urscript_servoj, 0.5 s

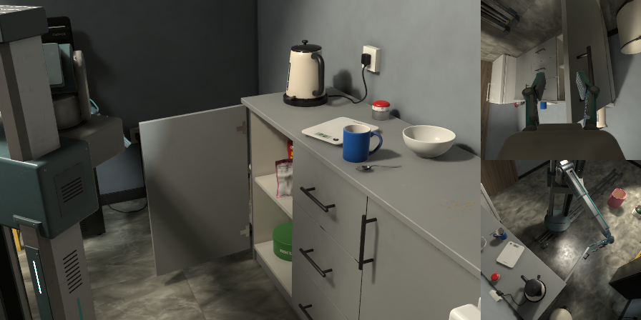R joints -40 68 215 170 -40 -92 125, 688 340 244, 16 -70 -70, 98 21 1, 56. Torso joints 668. Base. Camera -828 -956 1004, 82 42 -39, 45 -89 -3
servoj([-0.6916, 1.1816, 0.215, 0.170, -0.6907, -1.6061, 2.1803])
rq_move(105)
set_torso([0.668])
set_base([0.000, 0.000, 0.0000])

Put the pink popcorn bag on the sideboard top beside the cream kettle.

servoj([-0.6523, 1.0572, 0.147, 0.104, -0.8563, -1.3467, 2.0633])
rq_move(101)
set_base([0.000, 0.000, -0.0001])
